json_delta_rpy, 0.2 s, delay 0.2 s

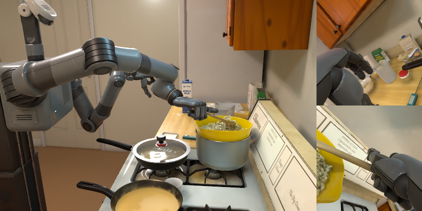R 680 -100 1145, 29 -37 -88, 78 -44 44, 0, tips 57 100 78, 25 45 57, 6 44 53, -14 42 48. L 492 264 1204, 41 24 -88, -74 -46 -48, 65, tips 17 -6 124, 27 -87 124, 6 -88 125, -13 -40 67. Base. Camera 568 -1065 1507, -5 96 -28, 100 4 -3

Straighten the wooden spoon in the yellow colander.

{"right": {"position": {"x": 20.1, "y": -9.1, "z": -3.9}, "rotation": {"roll": 0.4, "pitch": 0.1, "yaw": 7.4}}, "left": {"grip": 0.67}}
